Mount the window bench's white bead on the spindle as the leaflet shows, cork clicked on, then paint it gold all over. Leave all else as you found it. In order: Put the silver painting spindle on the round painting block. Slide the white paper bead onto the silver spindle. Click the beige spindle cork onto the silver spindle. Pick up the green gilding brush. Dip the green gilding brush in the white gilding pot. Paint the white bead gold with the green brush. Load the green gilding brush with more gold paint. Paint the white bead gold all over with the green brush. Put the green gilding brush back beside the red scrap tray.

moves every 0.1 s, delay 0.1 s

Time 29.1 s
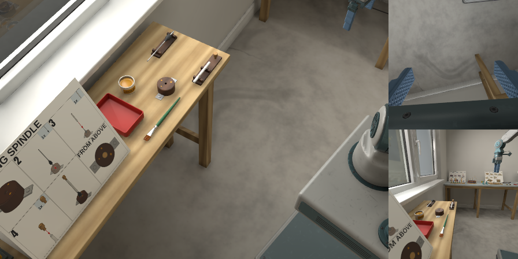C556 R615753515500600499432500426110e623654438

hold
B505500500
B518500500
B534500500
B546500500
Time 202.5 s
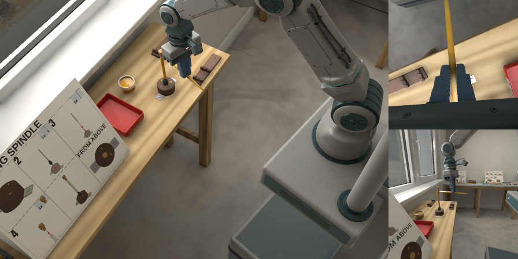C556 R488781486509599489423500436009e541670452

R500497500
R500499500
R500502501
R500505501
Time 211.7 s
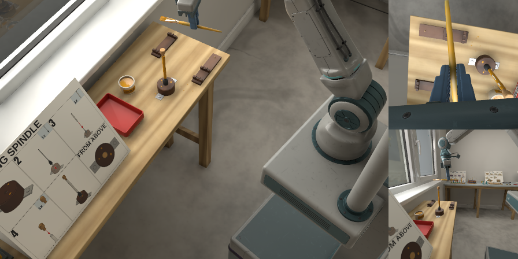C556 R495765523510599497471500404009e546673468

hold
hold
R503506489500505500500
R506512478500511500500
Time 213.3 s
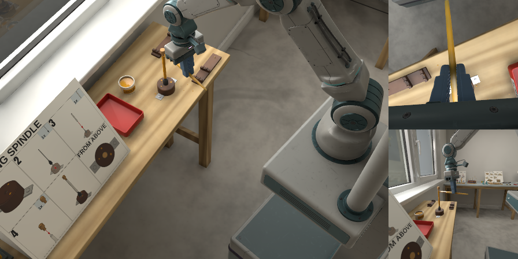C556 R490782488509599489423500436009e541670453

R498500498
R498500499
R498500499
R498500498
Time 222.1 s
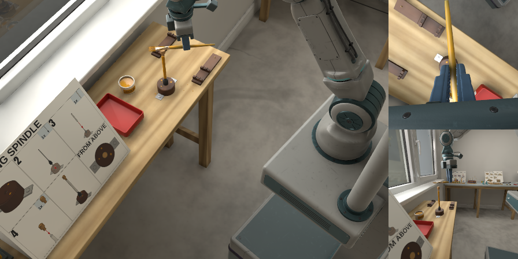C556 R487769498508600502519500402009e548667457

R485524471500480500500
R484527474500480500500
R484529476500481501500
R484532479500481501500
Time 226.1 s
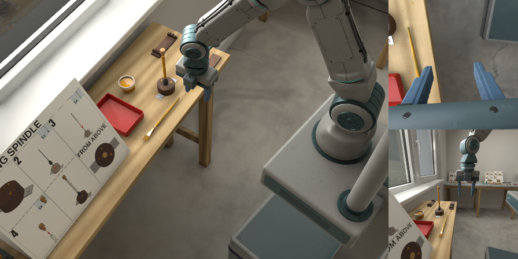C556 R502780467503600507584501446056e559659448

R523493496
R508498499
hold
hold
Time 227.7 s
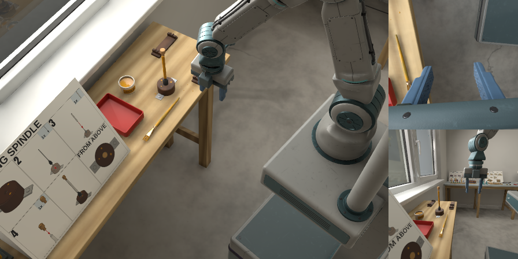C556 R508779466504600507584500446056e564656446

done
